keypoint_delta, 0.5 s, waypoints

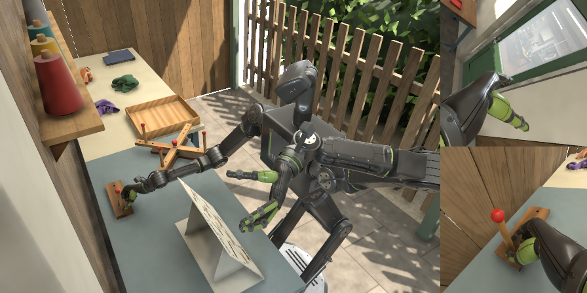R -476 1109 1026, -51 69 -51, -71 0 71, 14, tips 15 27 124, 15 69 125, 7 43 74, -10 40 66, -22 39 59. L 26 503 481, -97 2 -22, -22 -33 92, 96, tips 15 12 123, 21 -106 124, 4 -106 125, -13 -107 122, -28 -104 102. Base. Camera 1151, -2 60 80, 100 2 0

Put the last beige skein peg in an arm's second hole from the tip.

R499501499493499509508499493t500509500i500493500m500500499r500500500l500500500 L500500501499500499499500499 B500500500
